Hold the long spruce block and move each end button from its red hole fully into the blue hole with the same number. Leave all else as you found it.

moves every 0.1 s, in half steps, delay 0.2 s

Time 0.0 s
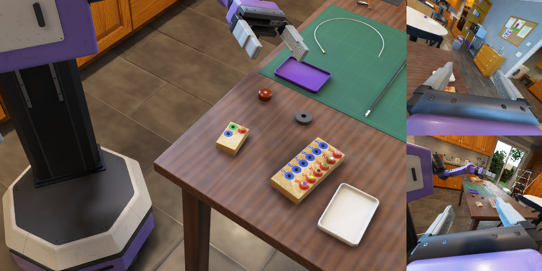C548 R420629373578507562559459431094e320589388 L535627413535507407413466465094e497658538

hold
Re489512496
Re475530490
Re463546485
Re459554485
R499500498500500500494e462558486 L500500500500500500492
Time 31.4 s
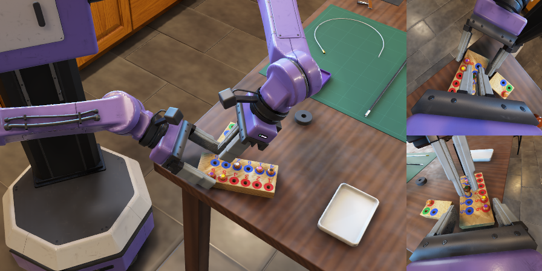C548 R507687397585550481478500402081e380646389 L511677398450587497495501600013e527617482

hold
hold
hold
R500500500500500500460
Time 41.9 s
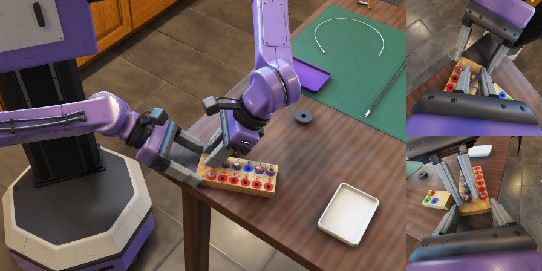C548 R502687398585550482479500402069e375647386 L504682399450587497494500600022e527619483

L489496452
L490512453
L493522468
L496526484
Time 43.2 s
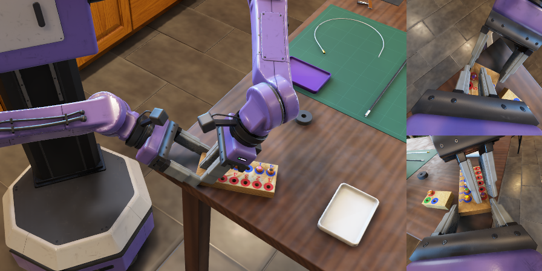C548 R502687398585550481479500402069e375647386 L502684391450587497494500600022e526617474

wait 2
R500506500
R500510500 L500496500
L500490500
L500482500
R500512500 L500472500
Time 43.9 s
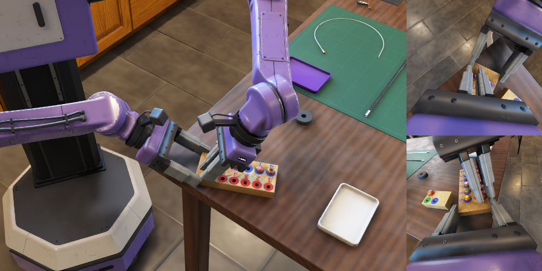C548 R502687398585550481479500402069e375647386 L502684391450587497494500600013e526617474

L500466500
R500508500 L500464500
R500504500 L507468501
L545472509
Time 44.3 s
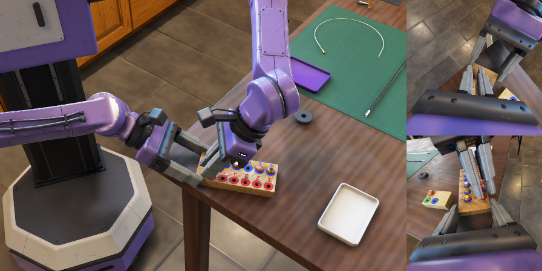C548 R502687398585549482479500402069e375647386 L502680391450587497494500600013e526616475

L582480522
L603494527
L598510527
L568522520
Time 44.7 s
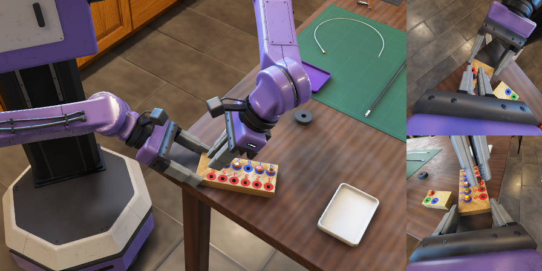C548 R502687398585550482479500402069e375647386 L511675393450586497494500600013e526616477

L534526510
L513520503
hold
hold
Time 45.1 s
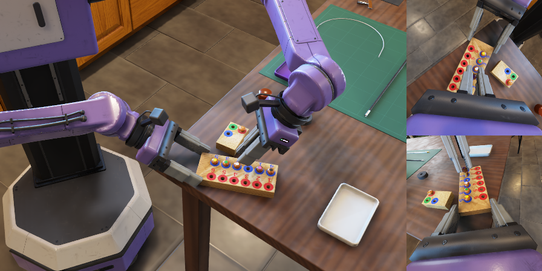C548 R502688398585550482479500402069e375647386 L521678396450586497494500600013e526617477

L500502500
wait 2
L498504501
L498506501
L498508501
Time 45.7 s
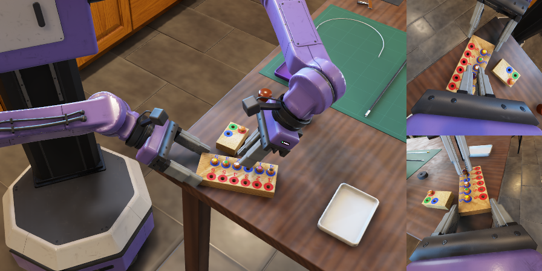C548 R502688398585550482479500402069e375647386 L521679396450587497494500600013e526617477

L500510500
L500512500
L500514500
L500518500
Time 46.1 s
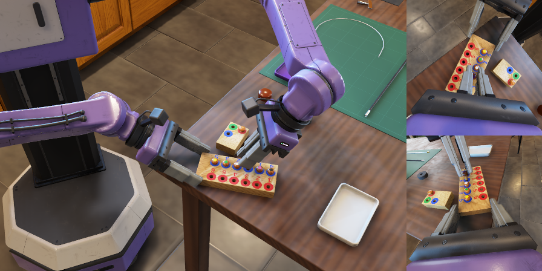C548 R502688398585550482479500402069e375647386 L521681396450586497494500600013e526617477

L500522500
L500524500
L500522500
hold
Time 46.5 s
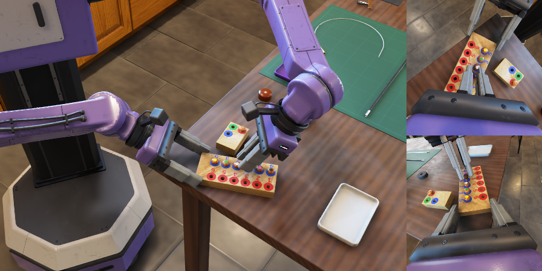C548 R502688398585550482479500402069e375647386 L521683396450586497494500600013e526618476

hold
R500506500 L500504500
R500508500 L500498500
hold
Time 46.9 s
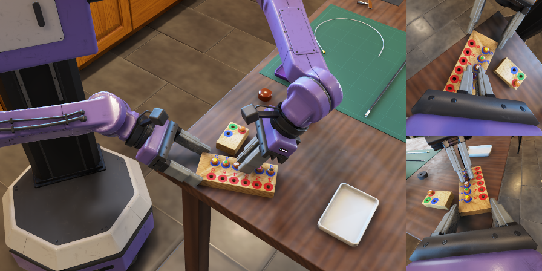C548 R502688398585550481479500402069e375647386 L521684396450586497494500600013e526618476

hold
L500498500
hold
hold
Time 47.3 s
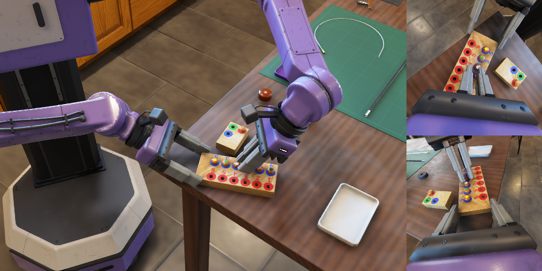C548 R501687398585549481479500402069e375647386 L521684396450587497494500600013e526618476

R500504500 L500498500500500500510
R500500500501500502515 L500496500500500500509
L500484500
R500498500 L500472500500502500540
R500496500 L495468498499510503540
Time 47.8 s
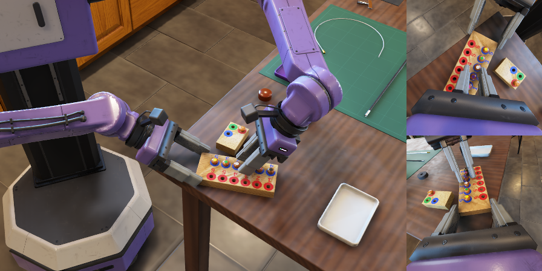C548 R502687398585550482479500402069e375647386 L521684396450587497494500600022e526618476

R496488500 L491474496501520506540
R481470503 L485488492501530511524
R461450506 L481500489502536513500
R439428512 L482508491501534511500
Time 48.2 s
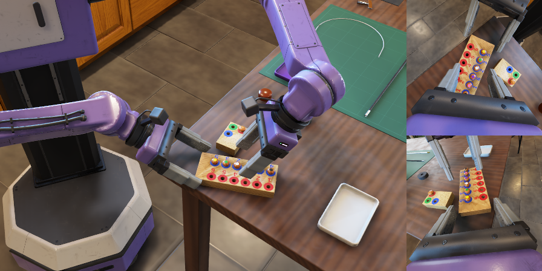C548 R501686398585550482479500402084e374645385 L521679396448586500501500600083e526616473

R423418516e442458464 L488514495500528509500
R424426518e442462469 L495528498500518504500
R436442516 L497542499
R460466509 L498544501
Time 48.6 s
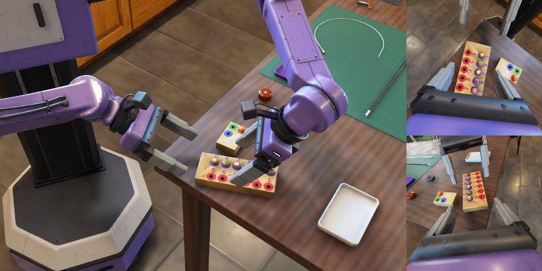C548 R491675400585550482479500402084e365639380 L518681394444582511520500598086e524616465

L500536500
R494494501 L500522500
hold
L500504500
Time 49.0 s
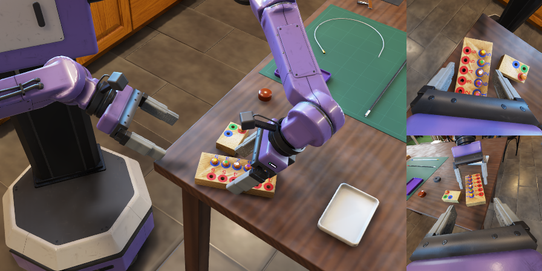C548 R485669402585550482479500402084e361636378 L518687394444582513522500598086e523618464

hold
hold
hold
L500500500500500500460
L498500501500500500460
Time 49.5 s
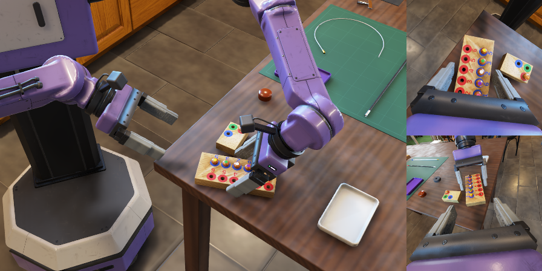C548 R485669402585550482479500402084e361636378 L518688394444582512522500598086e523619464

L498500501500500500460
L500500500500500500490
L500500500500500500490
L500500500500500500490
L504496500500496500500
L514492502500488500500
L528490502500478500500
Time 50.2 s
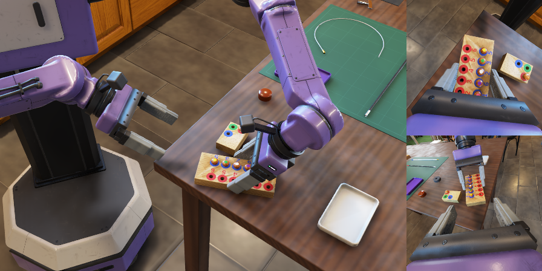C548 R484669402585550482479500402084e361636378 L518688394444582512522500598069e523619464

L540492505500468500500
L549496505500462500500
L556498505500458500500
L558498505500456500500
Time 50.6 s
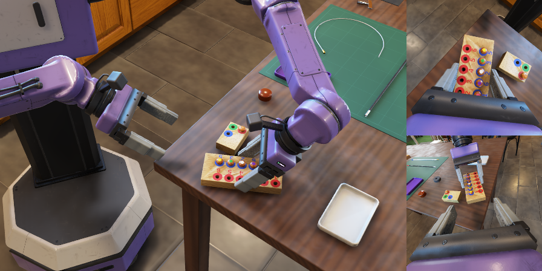C548 R485669402585550482479500402084e361636378 L523687395443582505509500600069e525619468

R500500500 L556498505500456500500
L556498505500456500500
L556498505500456500500
L556498505498456501500
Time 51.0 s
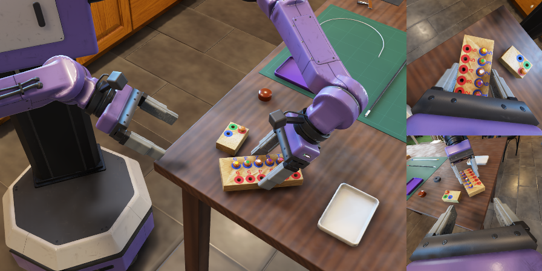C548 R485669402585550482479500402084e361636378 L532687395443582491483500599069e526621473

L555500504498456501500
L556500505500456500500
L556500505500456500500
L555498506499458498500
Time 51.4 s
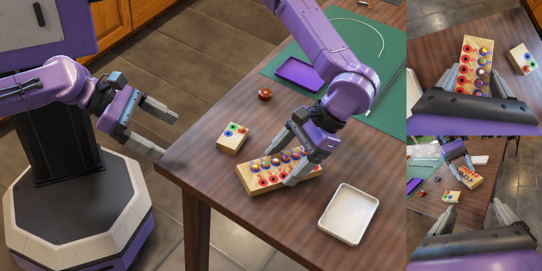C548 R485669402585550482479500402084e361636378 L542687396447582476459500591069e527622479

L552500505499460498500
L545502505500464500500
L537506502500472500500
L523506502500482500500
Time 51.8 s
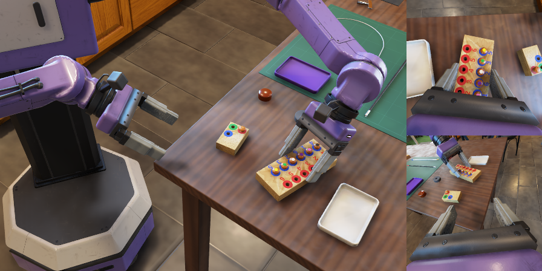C548 R485669402585550482479500402084e361636378 L551687397455582464438500578069e528624483

L512504501
hold
hold
hold
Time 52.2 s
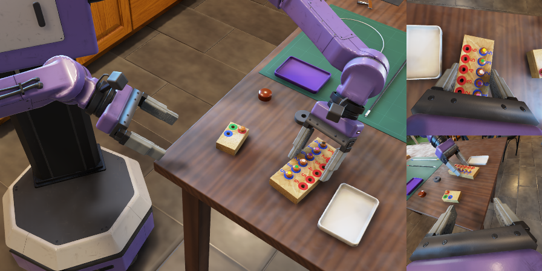C548 R485669402585550482479500402084e361636378 L555688397459582460430500572069e528624484

hold
L500500500500500500517
hold
hold
hold
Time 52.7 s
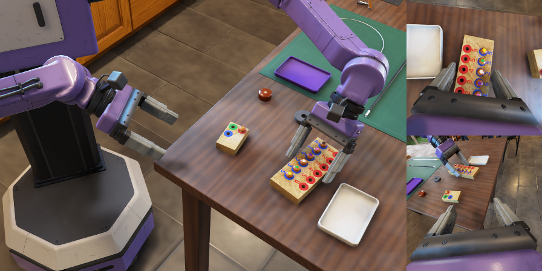C548 R485669402585550482479500402084e361636378 L555688397459582460430500572086e528624484

L500494500
L500470500
L501444502
L505430506
L511430513
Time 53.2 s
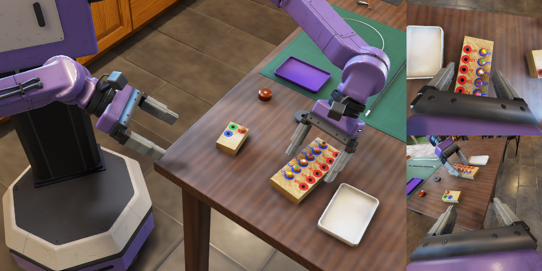C548 R485669402585550482479500402084e361636378 L555684397459582460430500572086e528623485

L519424520
L526416525
L530410530
L529414530
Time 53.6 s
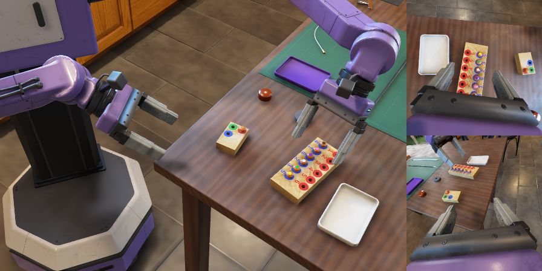C548 R485669402585550482479500402084e361636378 L558671400459582460430500571086e527621487

L524428526
L519444520
L513466512
hold
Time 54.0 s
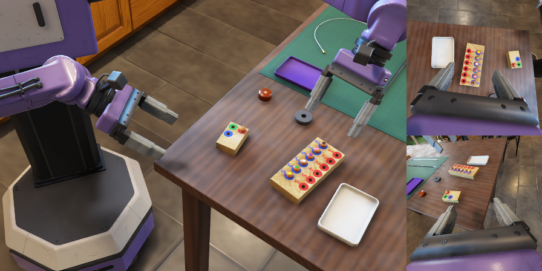C548 R485669402585550482479500402084e361636378 L562659405459582459430500571086e527618488

hold
hold
hold
hold
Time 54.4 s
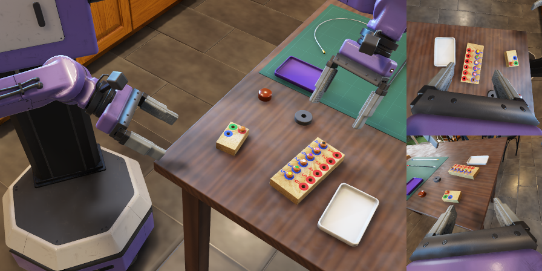C548 R485669402585550482479500402084e361636378 L563657405459582460430500572086e527617487

hold
hold
hold
hold
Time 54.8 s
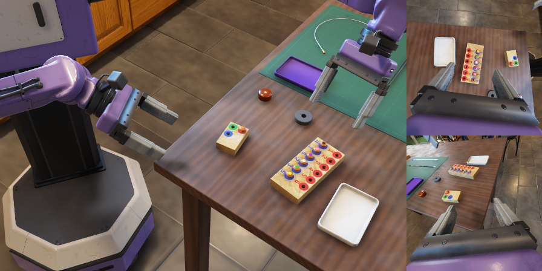C548 R485669402585550482479500402084e361636378 L563657405459582460430500572086e527617487

hold
hold
hold
hold
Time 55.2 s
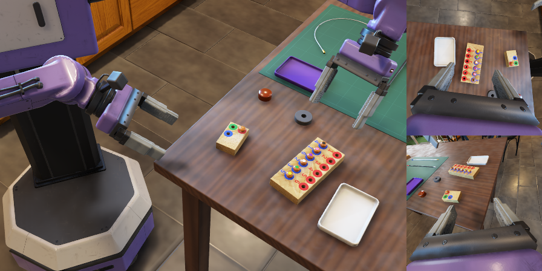C548 R485669402585550482479500402084e361636378 L563657405459582460430500572086e527617487

done
